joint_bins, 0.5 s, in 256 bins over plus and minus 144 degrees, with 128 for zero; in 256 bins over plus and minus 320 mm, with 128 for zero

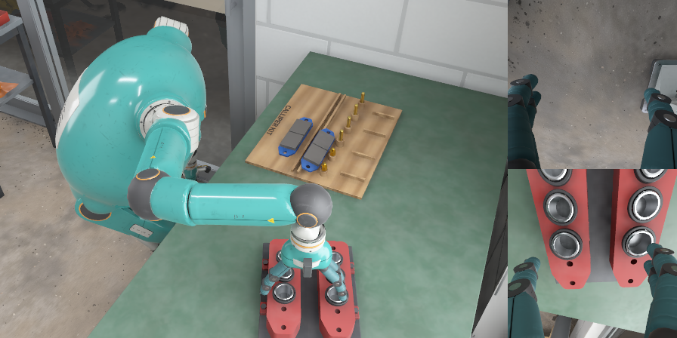R joints 115 127 -78 80 105 -101 -11, 342 -660 938, 2 0 -100, 99 -13 2, 126, tips 0 -75 145, 12 74 147, -12 74 147. L joints 11 37 -45 65 -164 26 -46, 85 353 217, 0 1 -100, 0 -100 -1, 126, tips 0 75 145, 12 -74 147, -12 -74 147. Torso joints 310. Base. Camera 191 -1252 1812, 7 73 -68, 100 -10 0

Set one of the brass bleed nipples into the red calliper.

128 127 132 131 128 125 131 216 128 133 128 128 123 128 128 123 128 128 128 128 128 128 128 128 255 128 128 128 128 128 128 128 128 128 128 128 128 128
